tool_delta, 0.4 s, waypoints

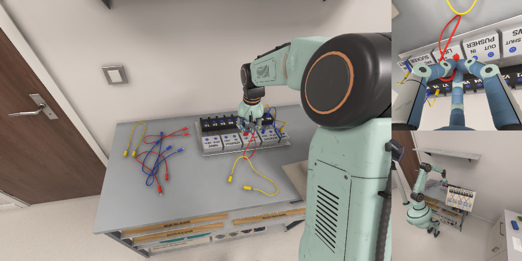R 217 514 485, 13 99 2, -75 9 65, 2, tips 0 -10 146, 7 3 145, -7 6 146. Base. Camera 1523, 0 73 68, 100 0 0

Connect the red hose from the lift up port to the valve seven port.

R409480510494501484498t500507497i493496496m509493494 B500500500
